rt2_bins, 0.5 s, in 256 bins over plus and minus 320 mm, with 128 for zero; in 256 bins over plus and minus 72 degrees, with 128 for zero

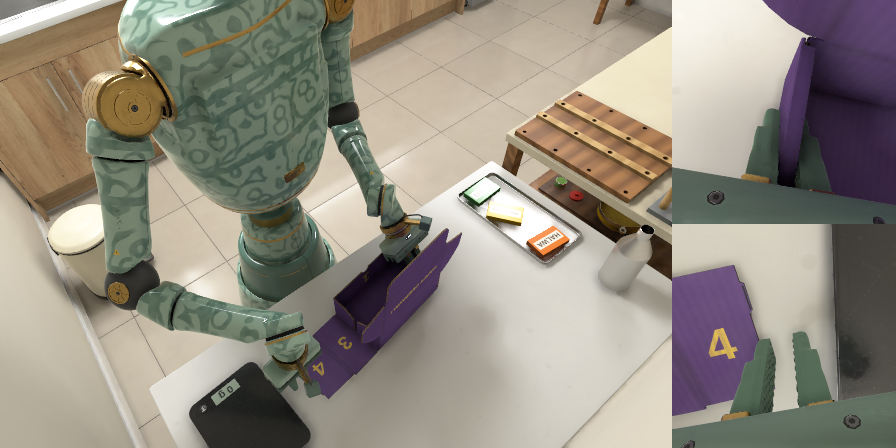R 400 -277 34, 0 -3 -100, -2 -100 3, 16. L 429 109 32, 61 0 -80, -1 -100 -1, 9. Base. Camera 768 -446 1001, -48 42 -77, 72 69 -7

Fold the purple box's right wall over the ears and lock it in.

0 130 132 121 128 128 128 217 128 128 128 128 128 128 254 128 128 128
